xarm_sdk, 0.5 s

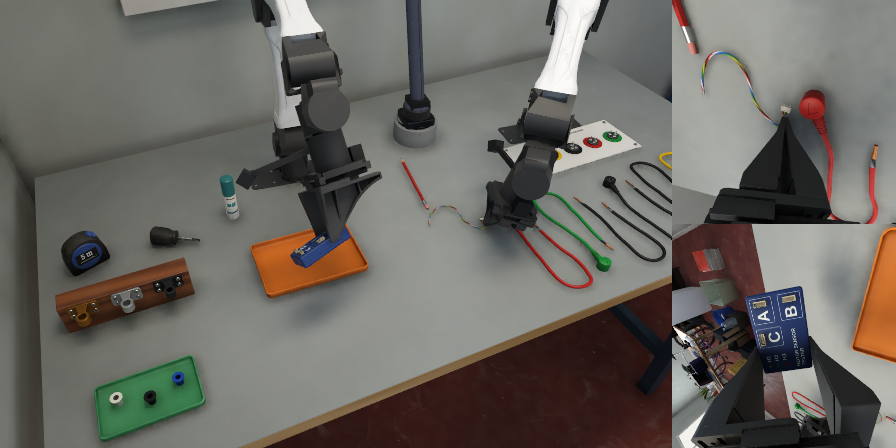R 433 -320 168, 58 14 -80, -78 -18 -60, 54. L 327 26 14, -1 -30 -95, 28 92 -29, 1. Camera 1023 -448 751, -71 17 -68, 26 97 -2
right.set_servo_cartesian([433.2, -319.5, 167.9, -143.2, -0.2, -76.8])
right.set_gripper_position(615)
left.set_servo_cartesian([327.3, 25.7, 14.3, -163.3, 4.4, 164.4])
left.set_gripper_position(8)

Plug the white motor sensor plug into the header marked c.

right.set_servo_cartesian([433.1, -319.5, 167.7, -143.2, -0.1, -76.7])
right.set_gripper_position(502)
left.set_servo_cartesian([326.0, 21.1, 17.1, -161.8, 4.3, 164.5])
left.set_gripper_position(200)
